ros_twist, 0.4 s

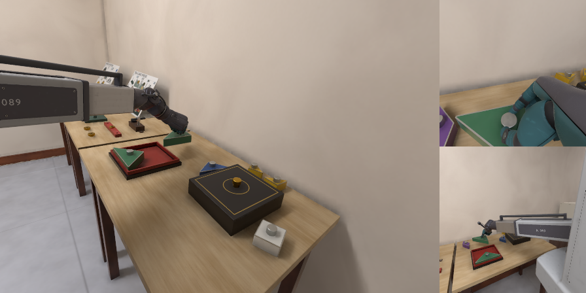R 674 468 121, 23 53 -82, 91 -40 0, 4, tips 14 30 122, 15 66 122, 7 32 70, -8 29 65, -16 31 56. Base. Camera 376 -388 448, 48 78 -40, 87 -48 11

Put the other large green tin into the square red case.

twist: {linear: {x: -0.160, y: 0.027, z: 0.002}, angular: {x: -0.01, y: 0.01, z: -0.68}}
gripper: {position: 0.000}
thumb: {thumb_x: 0.000, thumb_y: 0.000, thumb_z: 0.000}
index: {index_x: 0.000, index_y: 0.000, index_z: 0.000}
middle: {middle_x: 0.000, middle_y: 0.000, middle_z: 0.000}
ring: {ring_x: 0.000, ring_y: 0.000, ring_z: 0.000}
little: {little_x: 0.000, little_y: 0.000, little_z: 0.000}
cmd_vel: {linear: {x: 0.000, y: 0.000}, angular: {z: 0.000}}
